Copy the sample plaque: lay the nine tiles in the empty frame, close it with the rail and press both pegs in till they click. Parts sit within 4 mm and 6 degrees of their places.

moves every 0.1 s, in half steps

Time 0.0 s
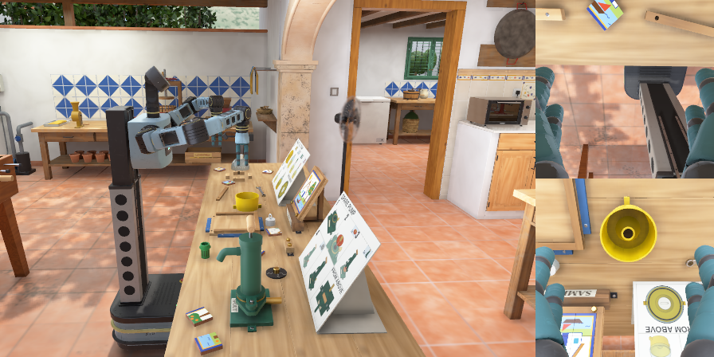C517 R470615713500600500492500600112t519434631i519566631m481566631r481434631e426571650 L429611802500600500508500400112t519566631i519434631m481434631r481566631e384569862

R498498499 L498498499
R498496499 L498494499
R498484499e502486501 L498484499e501486498
R497470500e502470501 L497470500e501470498
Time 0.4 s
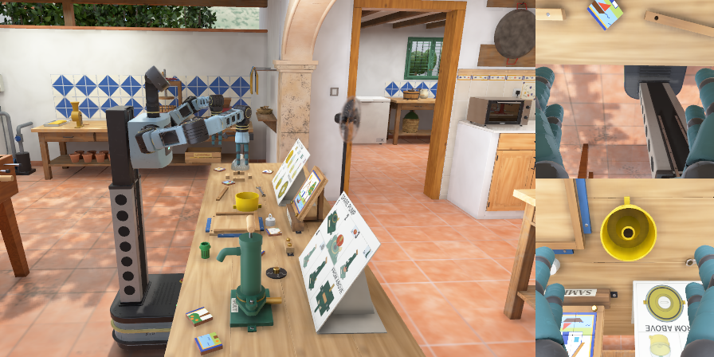C517 R470613713500600500492500600112t519434631i519566631m481566631r481434631e426571650 L429609802500600500508500400112t519566631i519434631m481434631r481566631e384569862

R497454500e502456501 L497454500e501456498
R496442499e500450503 L496442499e501448498
R497442497e500450503 L497444497e503450497
R498450499e502454501 L498450499e504454498
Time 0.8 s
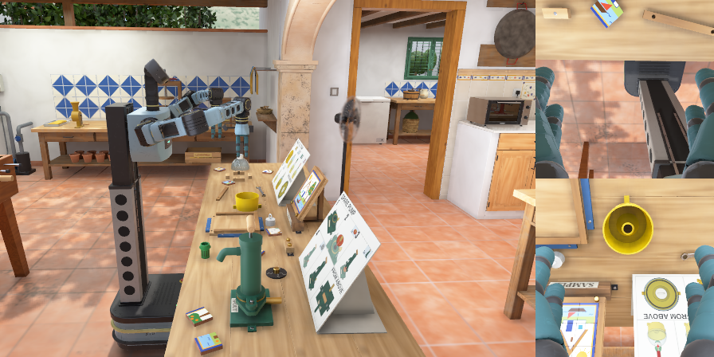C517 R470604713500600500492500600112t519434631i519566631m481566631r481434631e426562650 L429600802500600500508500400112t519566631i519434631m481434631r481566631e383560862

R498452499e502454501 L498450499e503452500
R497450500e502452501 L498450499e503450500
R497446500e502448501 L497448500e501448498
R496448499e502448501 L497448500e501448498
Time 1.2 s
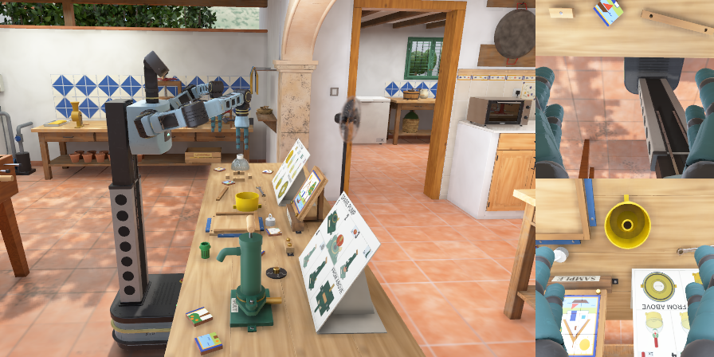C517 R470595713500600500492500600112t519434631i519566631m481566631r481434631e426554650 L429591802500600500508500400112t519566631i519434631m481434631r481566631e384551862

R497448497e502450501 L497448500e501448498
R498448499e502450501 L497448497e501450498
R498452499e502452501 L497452497e503452500
R498454499e502452501 L498454499e503452500
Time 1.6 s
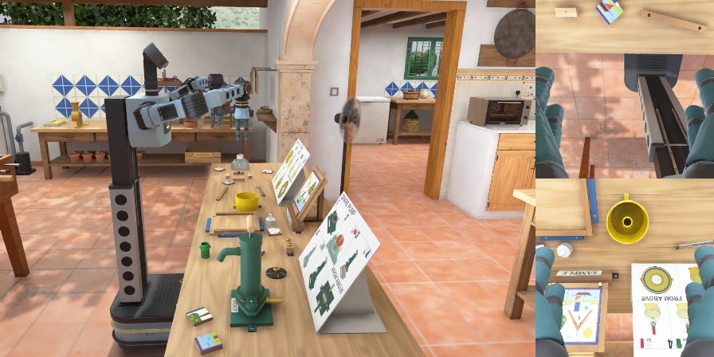C517 R470587713500600500492500600112t519434631i519566631m481566631r481434631e426544650 L429583801500600500508500400112t519566631i519434631m481434631r481566631e384542862

R497462500e501454498 L497462500e502452501
R497472500e502468501 L497474500e502468501
Le500482500
hold
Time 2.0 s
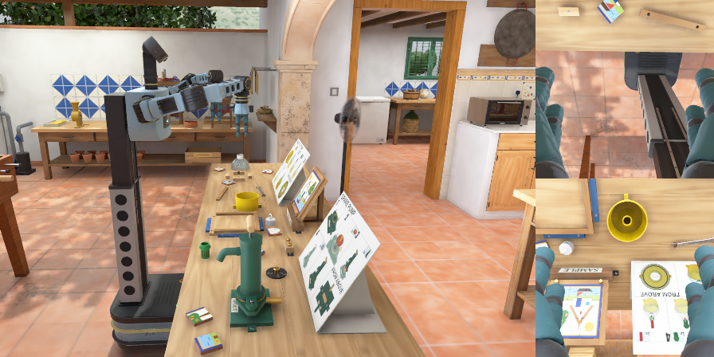C517 R470582713500600500492500600112t519434631i519566631m481566631r481434631e427538650 L429578802500600500508500400112t519566631i519434631m481434631r481566631e384536862

hold
hold
hold
R498510487500480500500t500504500i500496500m500496500r500504500 L495516522500494500500t500495500i500505500m500505500r500495500
R501522474500458500500t500512500i500488500m500488500r500512500 L491538548500486500500t500488500i500512500m500512500r500488500
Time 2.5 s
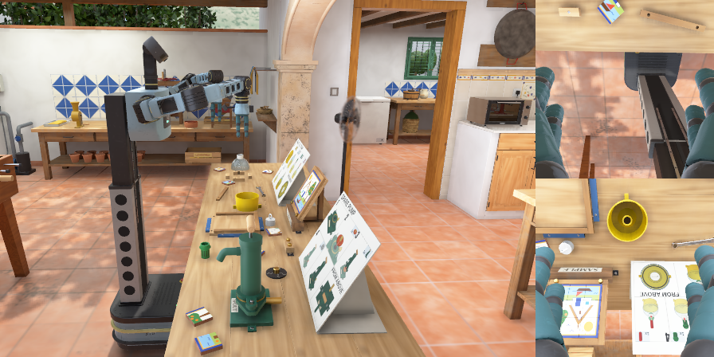C517 R470582712500600500489500599112t519435631i519565631m481565631r481435631e426538650 L429579803500600500509500400112t519565631i519435631m481435631r481565631e383537863

R504536461500432500500t500512500 L487564576500478500500t500488500i500512500m500512500r500488500
R506544453500414500500t500511500i500489500m500489500r500511500 L485580595500474500500t500489500i500511500m500511500r500489500
R506552447500402500500t500511499i500490499m500490499r500510499 L483590606500470500500t500489500i500511500m500511500r500489500
R507554443500396500500t500511500i500489500m500489500r500511500 L482596613503468500500t500489500i500511500m500511500r500489500
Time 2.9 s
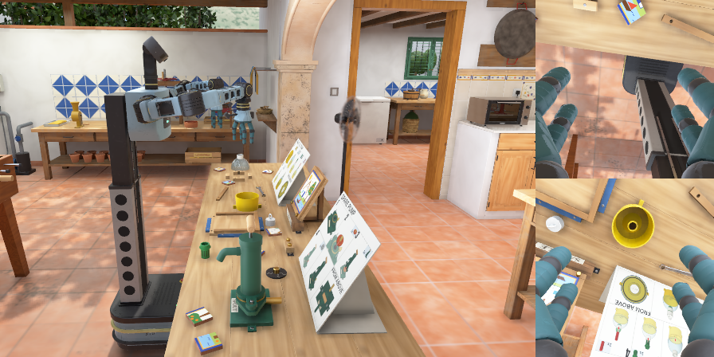C517 R471590705500600500443500582085t519450631i519552631m481552631r481448631e424543644 L427592818500600499523499403085t519550631i519449631m481449631r481551631e369548868

R508556441498394499500t500500499i500499500m500499500r500501500 L480598615503468500500t500498500i500504500m500504500r500496500
R507556440498394499500t500510500i500484500m500484500r500516500 L482598616503468500500t500486499i500523499m500523499r500477499
R508556441500394497500t500503500i500496500m500496500r500504500e478522470 L482596616503468500500t500499500i500501500m500501500r500499500
R508556441500394500500e478518473 L482598616503466500500t500484498i500522497m500522497r500478497e434534494
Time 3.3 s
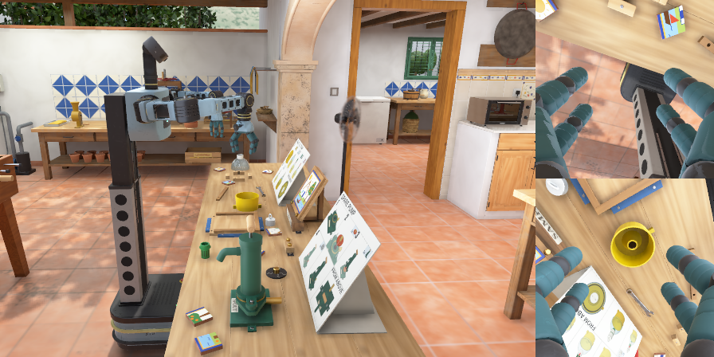C517 R473599696500600500408500538068t519457631i519542632m481542632r481458632e420549639 L424608836500600498540499408062t519540631i519462632m481462632r481538632e353557869

R508556441500392500500i500502499m500502499r500498499 L482598616503466500500t500503500i500494499m500494499r500505499
R508554441500392500500 L482598616504468498500
R508554441500394497500 L482596616504468498500i500490500m500490500
R508556441500394497500 L482596616504468498500
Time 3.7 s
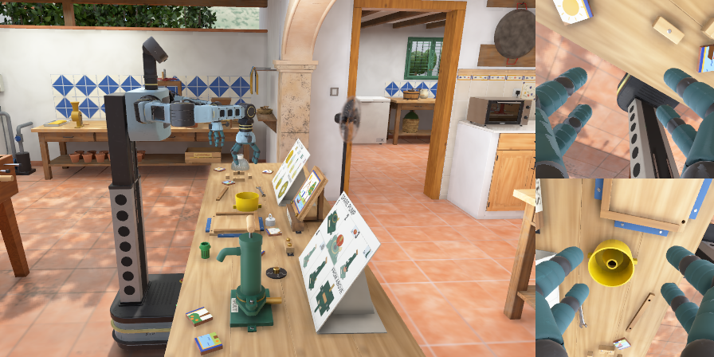C517 R475609685499600500404499473067t519458631i519542631m481542631r481458631e417552634 L421625857500600499558499418062t519540631i519461631m481461631r481538631e345561868

R507556440498394499500 L482594613503468500500
R508556441500394500500 L484588608503470500500
R508556441500392500500 L487574592504474498500
R508556441500392500500e489510491 L490556573503480497500
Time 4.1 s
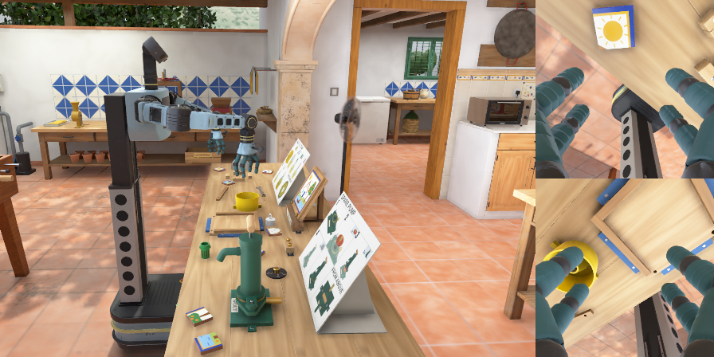C517 R478621674499600500448500415068t519458631i519542631m481542631r481458631e414556632 L417644879499600499574500432066t519541631i519459631m481459631r481541631e347560868

R507556440500394497500 L492532543e520494504
R507554440500394497500
R507554440501394498500 L499502504
R507556440500394500500
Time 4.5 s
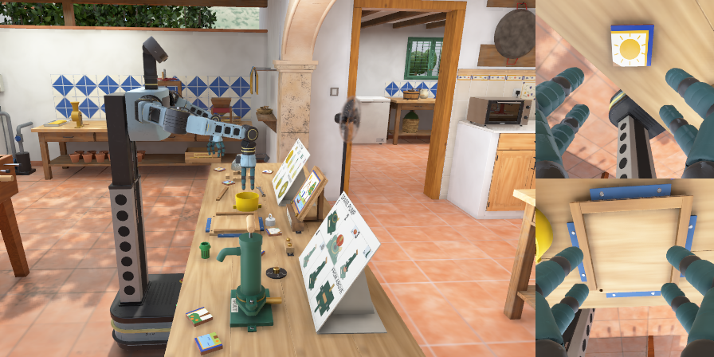C517 R480631663500600500512500401068t519458631i519542631m481542631r481458631e412558630 L416648884500600499577499436066t519541631i519459631m481459631r481541631e349559869

R508556441500392500500
R510556443500392497500
R510554443500394497500 L498498499
R506552444500400497500
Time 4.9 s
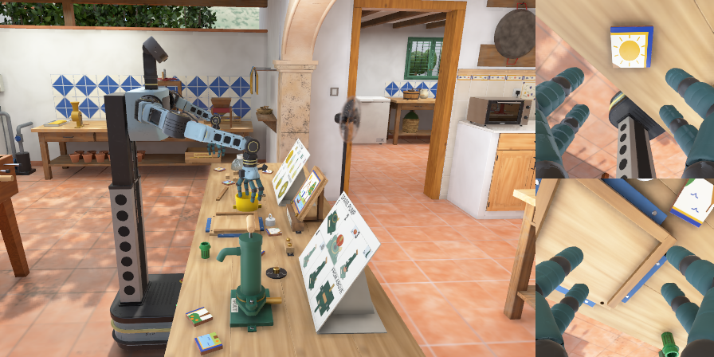C517 R481640654500600500564500424068t519458631i519542631m481542631r481458631e412562631 L417648884500600500577500436066t519541631i519459631m481459631r481541631e349559869

R505544451498414499500
R504534461498432499500
R503520479500458500500
hold
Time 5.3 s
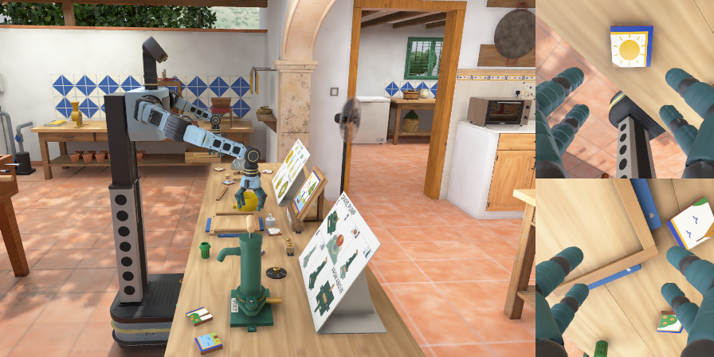C517 R483648646500600500594500467068t519458631i519542631m481542631r481458631e413565632 L417648884500600500577500436066t519541631i519459631m481459631r481541631e349559869

hold
hold
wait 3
R497498497 L497498497
hold
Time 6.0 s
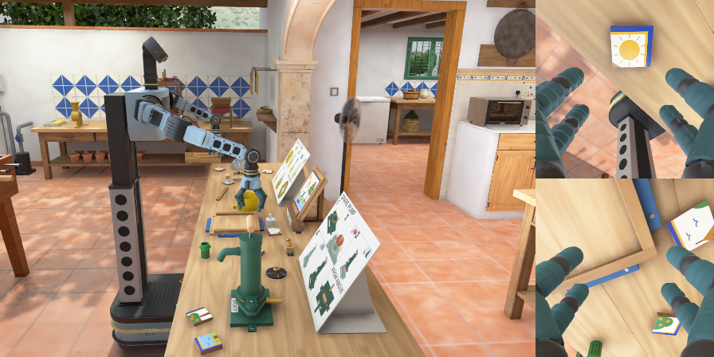C517 R483648646500600500595500469068t519458631i519542631m481542631r481458631e413565632 L417648884500600500577500436066t519541631i519459631m481459631r481541631e349559869

hold
hold
hold
L509520502502498501500t500499500i500501500m500501500r500499500
L519542506
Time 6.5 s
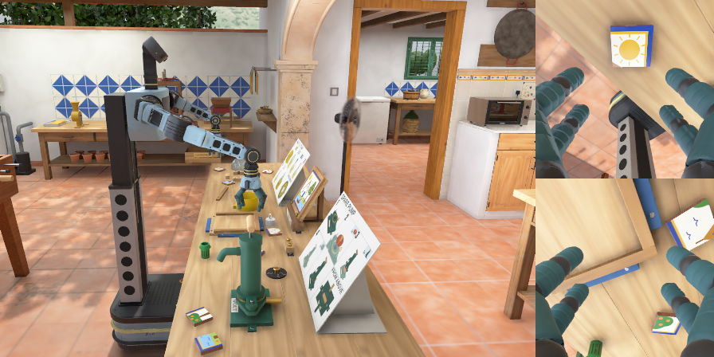C517 R483648645500600500595500469068t519458631i519542631m481542631r481458631e413565632 L417649884500600500577500436066t519541631i519459631m481459631r481541631e350559869

L523566510500496500500
L519578508
L512582505501498498500
L504580501e560520491
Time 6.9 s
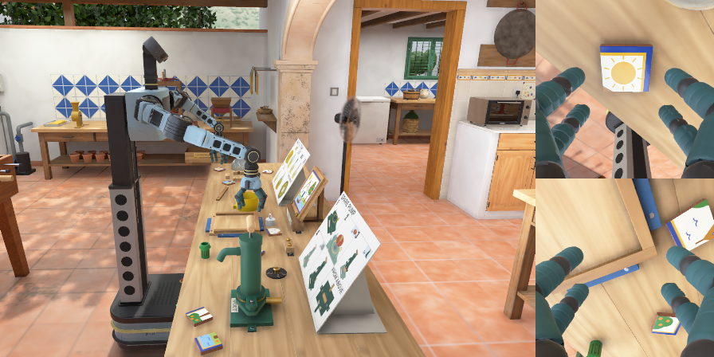C517 R483648646500600500595500469068t519458631i519542631m481542631r481458631e413565632 L421662886499600499578500438065t519540631i519460631m481460631r481540631e363559869

L498566499e546524492
L497550497e528522492
L498528499
hold
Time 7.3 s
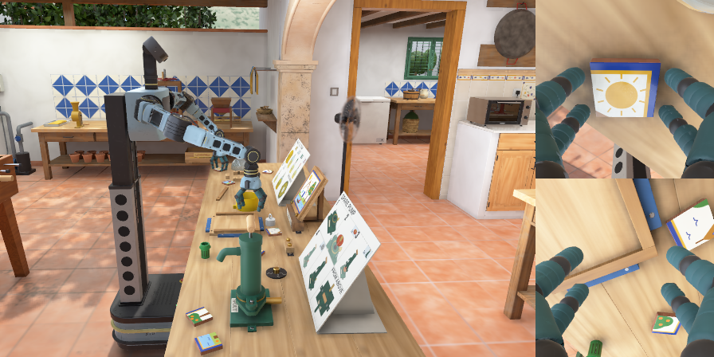C517 R483648645500600500595500469068t519458631i519542631m481542631r481458631e413565631 L421672885500600500578500438065t519540631i519460631m481460631r481540631e370563868

hold
hold
Lt500495500i500505500m500505500r500495500
L497500500
Lt500495500i500505500m500505500r500495500
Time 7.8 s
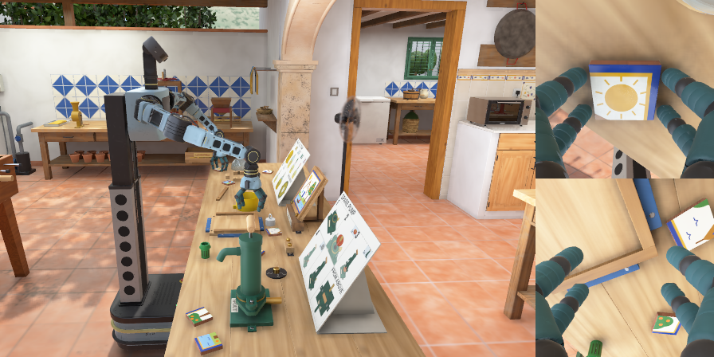C517 R483648645500600500595500469068t519458631i519542631m481542631r481458631e413565632 L421673886500600500578500438061t519538631i519461631m481461631r481538631e370563868

Lt500495500i500505500m500505500r500495500
L498500499t500499500i500505500m500505500r500495500
Lt500498500i500503500m500503500r500497500
Lt500494499i500509499m500509499r500491499
L498498499t500489498i500516498m500515498r500485498
L498492499t500488498i500518497m500518497r500482497
L498480499
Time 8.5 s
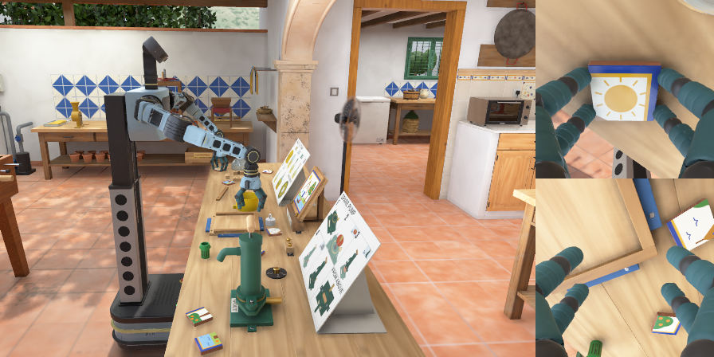C517 R483648645500600500595500469068t519458631i519542631m481542631r481458631e413565632 L421673886500600500578500438052t519534631i519465631m481466631r481534631e370563868

L498456499
L498432496500498500500
L497406482500496500500
L497392461500494500500
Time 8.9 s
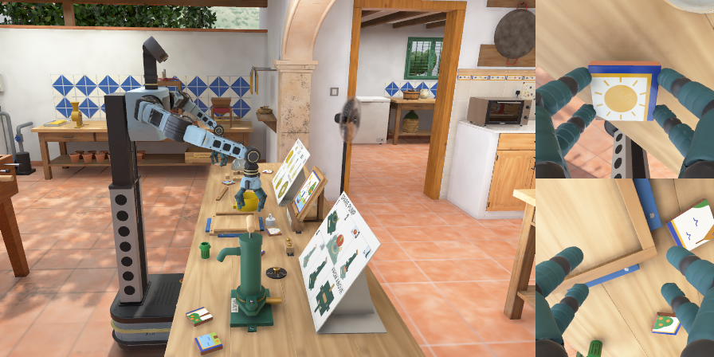C517 R483648646500600500595500469068t519458631i519542631m481542631r481458631e413565631 L421662885500600500579500438052t519534631i519465631m481466631r481534631e362560869

L495408422500492500500
L496436388499492502500
L495468364499490502500
R498500499 L497486353499490502500
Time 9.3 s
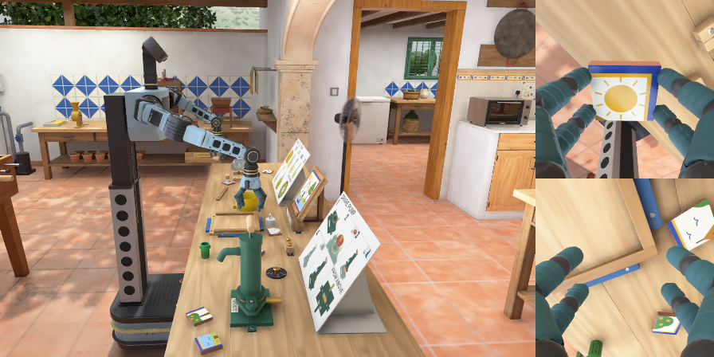C517 R483648645500600500595500469068t519458631i519542631m481542631r481458631e413565632 L421650871500600501581500442052t519534631i519465631m481466631r481534631e354557869

L495496349499490502500
L494498347497492500500
L491500347497492500500
L491500347497492500500
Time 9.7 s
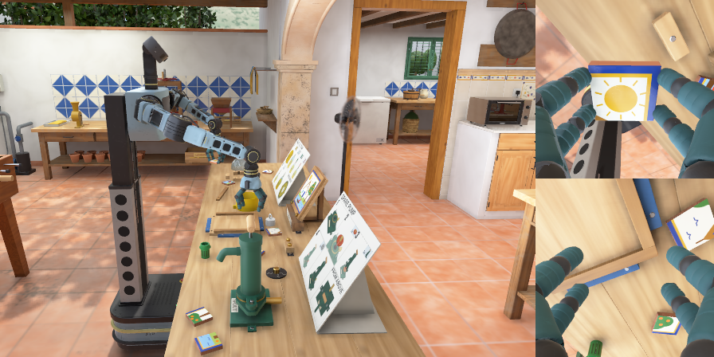C517 R483648645500600500595500469068t519458631i519542631m481542631r481458631e413565632 L421649841500600501585500447052t519534631i519465631m481466631r481534631e359558869

L493500349497490500500e587514490
L493500349499490502500
L493498352500490500500
L493498352500492500500
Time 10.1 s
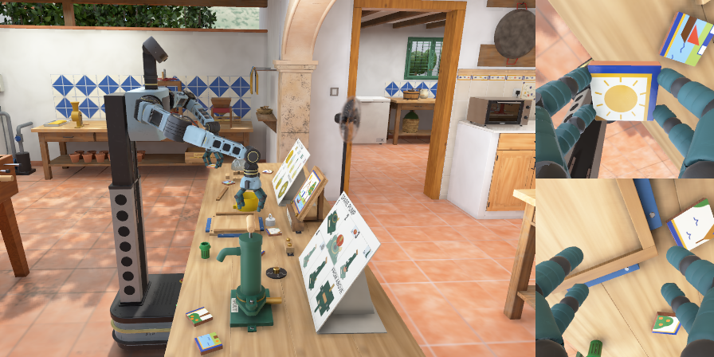C517 R483648645500600500595500469068t519458631i519542631m481542631r481458631e413565631 L421649814500600501588501452052t519534631i519465631m481466631r481534631e376561867

L493498352498492499500
L493498352497492500500e623532427
L491500350497490500500e621532411
L494500350497490500500
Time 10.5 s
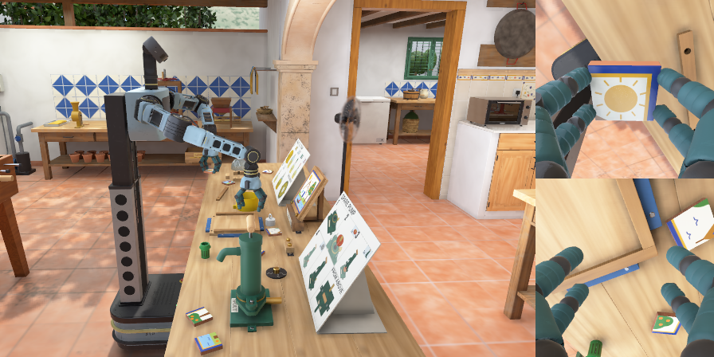C517 R483648645500600500595500469068t519458631i519542631m481542631r481458631e413565631 L420649787500600501590501457052t519534631i519465631m481466631r481534631e399567855

L493500352498490499500
L494498353498492499500
L493498357498492499500
L494498366497492500500
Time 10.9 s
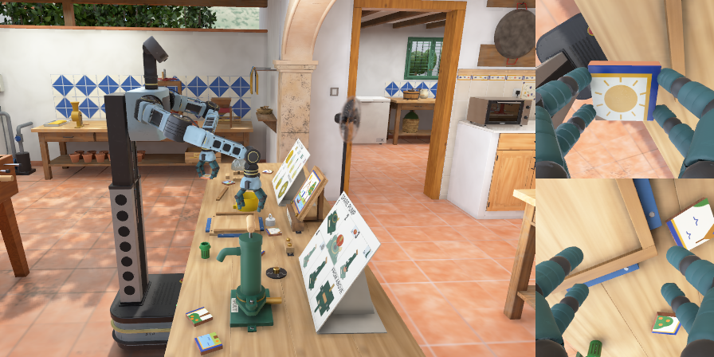C517 R483648645500600500595500469068t519458631i519542631m481542631r481458631e413565631 L420649761500600501593501462052t519534631i519465631m481466631r481534631e416574834

L494498387497492500500e536524397
L495498414e525512419
L498498451497496497500
L498498480
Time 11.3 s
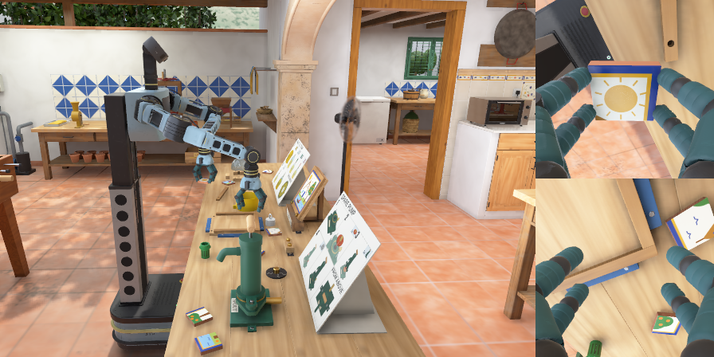C517 R483648645500600500595500469068t519458631i519542631m481542631r481458631e413565631 L420649743499600501594501466052t519534631i519465631m481466631r481534631e421577818

hold
hold
hold
hold
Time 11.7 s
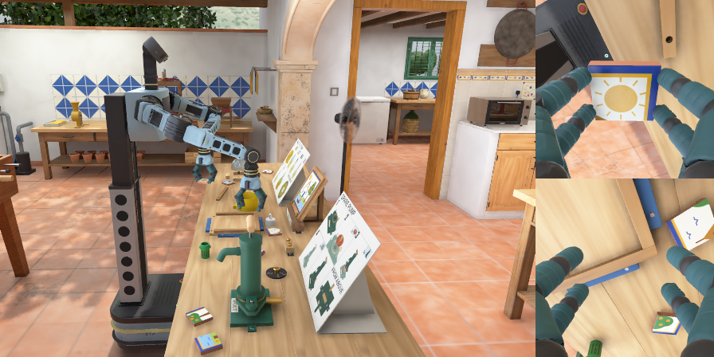C517 R483648645500600500595500469068t519458631i519542631m481542631r481458631e413565631 L420649743500600500594500466052t519534631i519465631m481466631r481534631e422577818

hold
L499500504
hold
hold
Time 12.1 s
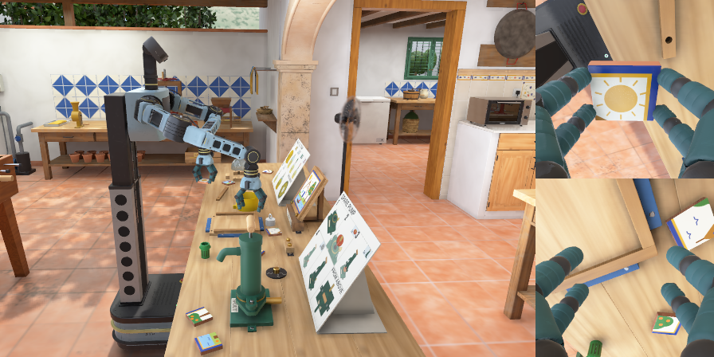C517 R483648645500600500595500469068t519458631i519542631m481542631r481458631e413565631 L420649743500600500594500466052t519534631i519465631m481466631r481534631e421577818

hold
hold
B500498501
B502493504
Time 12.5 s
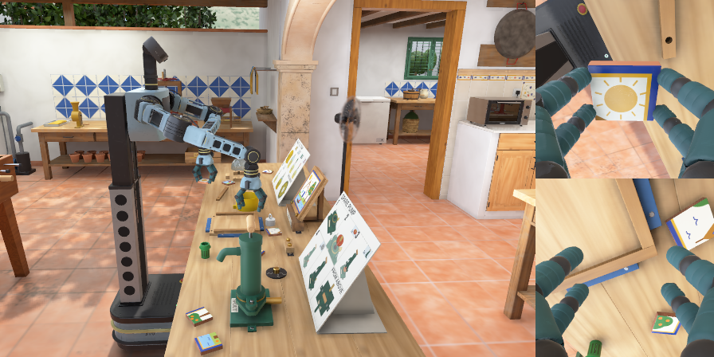C517 R483648645500600500595500469068t519458631i519542631m481542631r481458631e413565631 L420649743500600500594500466052t519534631i519465631m481466631r481534631e421577818

B504487508
B506479511
B508472515
B510466519
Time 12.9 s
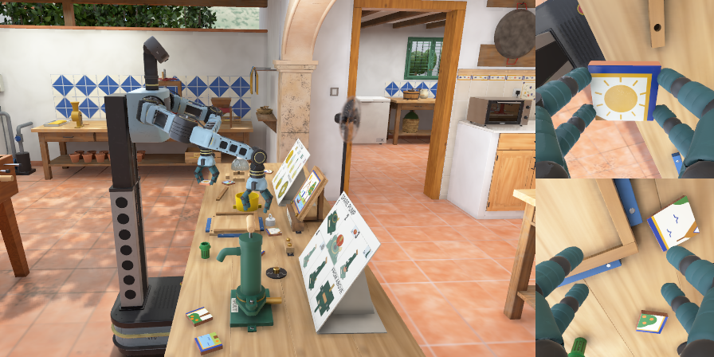C517 R491648641500600500596500473068t519458631i519542631m481542631r481458631e420565625 L424649736500600500595500470052t519534631i519465631m481466631r481534631e422578812

B511460522
B513454525
B514450528
B516447530
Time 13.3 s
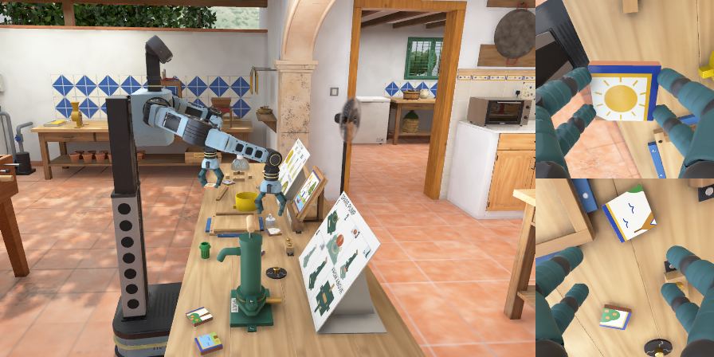C517 R506648632500600500598500480068t519458631i519542631m481542631r481458631e436565612 L432649722500600500598500478052t519534631i519465631m481466631r481534631e424577798

B517443531
B517441532
B517440533
B518439534
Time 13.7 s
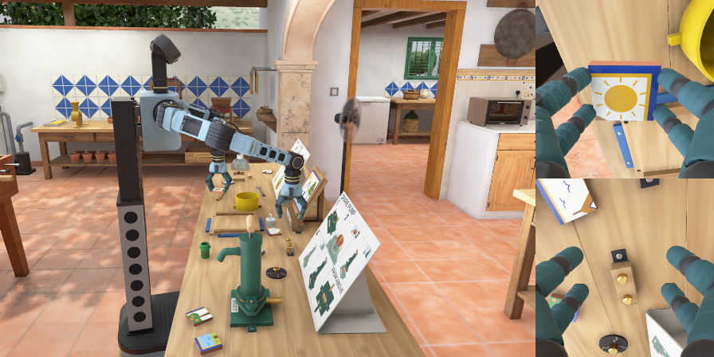C517 R527648624500600500600500490068t519458631i519542631m481542631r481458631e458565597 L444649705500600500599500488052t519534631i519465631m481466631r481534631e428578781

B518439534
B518441533
B517444531
B516446529
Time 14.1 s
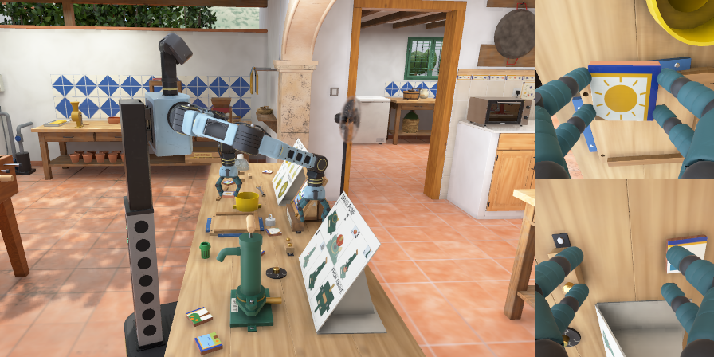C517 R548649617500600500600500500068t519458631i519542631m481542631r481458631e482565584 L457649690500600500600500498052t519534631i519465631m481466631r481534631e434577764

B514450528
B513454526
B512460522
B510465519
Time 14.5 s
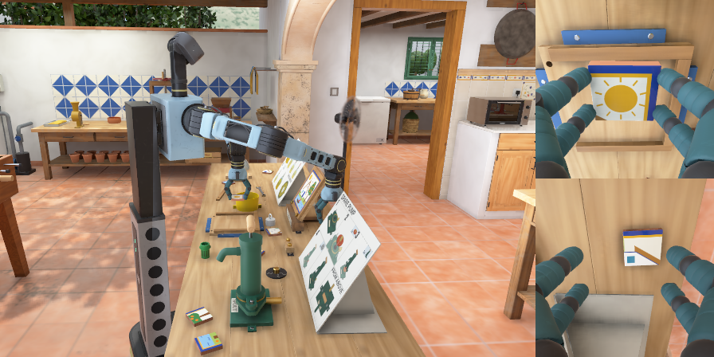C517 R564648614500600500600500508068t519458631i519542631m481542631r481458631e502565575 L468649680500600500600500505052t519534631i519465631m481466631r481534631e439577751

B508472516
B506478512
B504486508
B502493504
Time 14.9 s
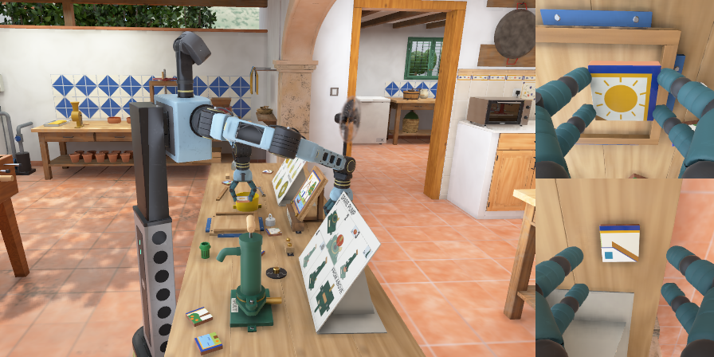C517 R571649613500600500599500511068t519458631i519542631m481542631r481458631e512565571 L473649676500600500600500509052t519534631i519465631m481466631r481534631e442577745

hold
hold
hold
hold
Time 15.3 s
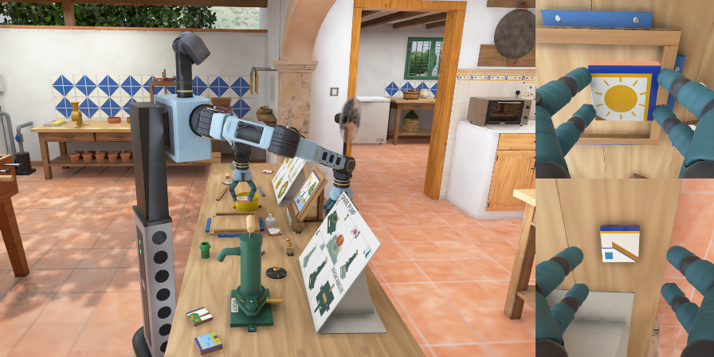C517 R571648613500600500599500511068t519458631i519542631m481542631r481458631e513565571 L472649676500600500600500509052t519534631i519465631m481466631r481534631e443577744

R498504499t500501500i500498500m500498500r500502500 L498502499
R495520493t500503500i500494500m500494500r500506500 L497520497
R490542487t500501500i500498500m500498500r500502500 L495542496500502500500
R487564484 L495560493
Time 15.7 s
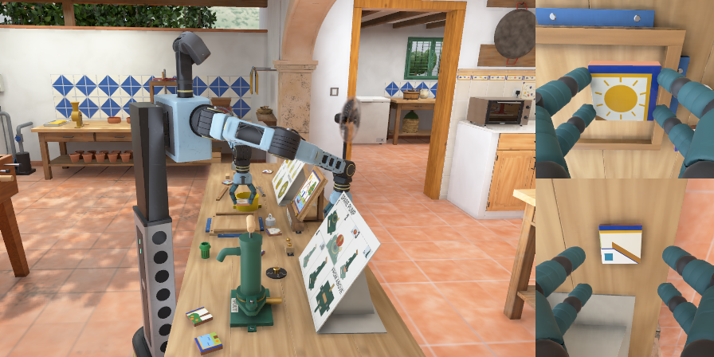C517 R570652612500600500599500511063t519460631i519539631m481539631r481461631e512566571 L473652675500600500600500508052t519534631i519465631m481466631r481534631e443579743

R489578485 L497566492500504500500
R492582491 L497558492
R495578496 L497544495
R496564499 L496524499
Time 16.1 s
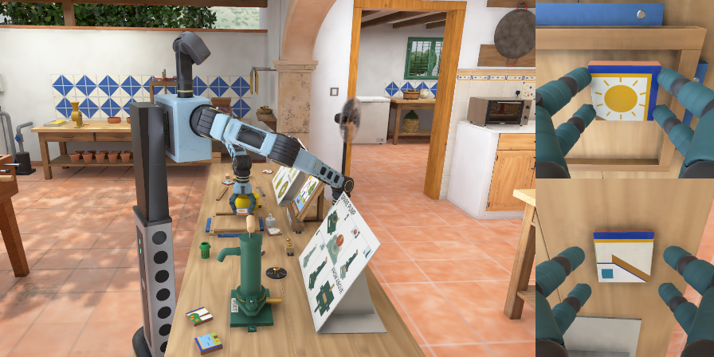C517 R569668610499600500599501511064t519460631i519540631m481540631r481460631e513573575 L472664674499600500600501507052t519534631i519465631m481466631r481534631e443584740

R497546500
R497526500
R497510500
hold
